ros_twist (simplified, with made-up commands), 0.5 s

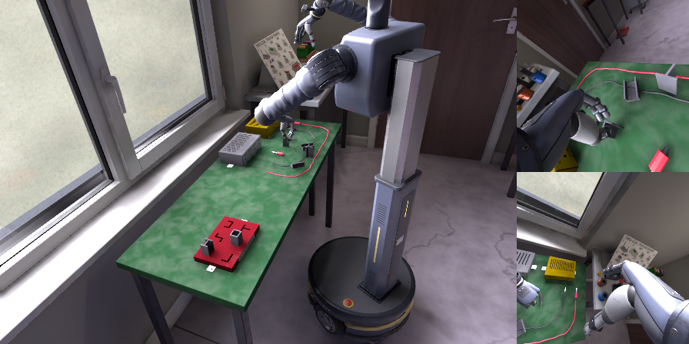R 556 -166 500, 0 0 -100, 100 0 0, 96, tips 15 -12 123, 21 106 124, 4 106 125, -13 107 122, -28 104 102. L 526 -6 67, 0 0 -100, 9 100 0, 14, tips 15 -32 124, 24 -60 126, 6 -62 125, -10 -40 66, -21 -39 60. Base. Camera -670 1060 892, 68 -49 -55, -62 -78 -8

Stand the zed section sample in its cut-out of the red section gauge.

right_twist: {linear: {x: 0.000, y: 0.000, z: 0.000}, angular: {x: 0.00, y: 0.00, z: 0.00}}
right_gripper: {position: 0.096}
right_thumb: {thumb_x: 0.000, thumb_y: 0.000, thumb_z: 0.000}
right_index: {index_x: 0.000, index_y: 0.000, index_z: 0.000}
right_middle: {middle_x: 0.000, middle_y: 0.000, middle_z: 0.000}
right_ring: {ring_x: 0.000, ring_y: 0.000, ring_z: 0.000}
right_little: {little_x: 0.000, little_y: 0.000, little_z: 0.000}
left_twist: {linear: {x: 0.001, y: -0.001, z: -0.022}, angular: {x: 0.00, y: 0.00, z: 0.00}}
left_gripper: {position: 0.000}
left_thumb: {thumb_x: 0.000, thumb_y: -0.017, thumb_z: 0.000}
left_index: {index_x: 0.000, index_y: 0.018, index_z: 0.000}
left_middle: {middle_x: 0.000, middle_y: 0.018, middle_z: 0.000}
left_ring: {ring_x: 0.000, ring_y: 0.000, ring_z: 0.000}
left_little: {little_x: 0.000, little_y: 0.000, little_z: 0.000}
cmd_vel: {linear: {x: 0.000, y: 0.000}, angular: {z: 0.000}}
